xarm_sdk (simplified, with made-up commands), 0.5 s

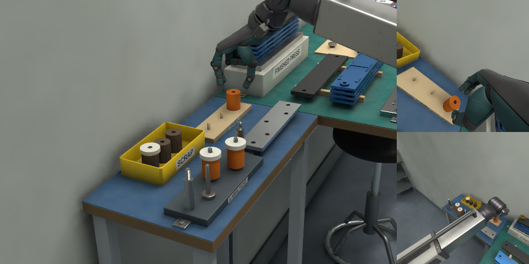R 806 60 77, 0 0 -100, 96 29 0, 46, tips 15 17 122, 23 78 123, 6 78 122, -8 31 78, -18 32 70. Base. Camera -22 962 575, 65 -61 -45, -70 -71 -4
arm.set_servo_cartesian([806.4, 60.5, 77.0, -180.0, -0.2, 106.7])
arm.set_gripper_position(416)
arm.move_thumb(14.5, 17.0, 121.6)
arm.move_index(23.4, 77.5, 123.0)
arm.move_middle(6.1, 77.5, 122.4)
arm.move_ring(-8.4, 31.2, 78.3)
arm.move_little(-18.3, 32.3, 70.3)
base.move(0.0, 0.0, 0.0)

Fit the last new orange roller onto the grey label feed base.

arm.set_servo_cartesian([806.0, 60.5, 72.3, -180.0, 0.0, 106.6])
arm.set_gripper_position(415)
arm.move_thumb(14.6, 16.6, 121.6)
arm.move_index(23.4, 77.0, 122.9)
arm.move_middle(6.0, 77.6, 122.4)
arm.move_ring(-8.3, 31.1, 78.0)
arm.move_little(-18.1, 32.9, 70.9)
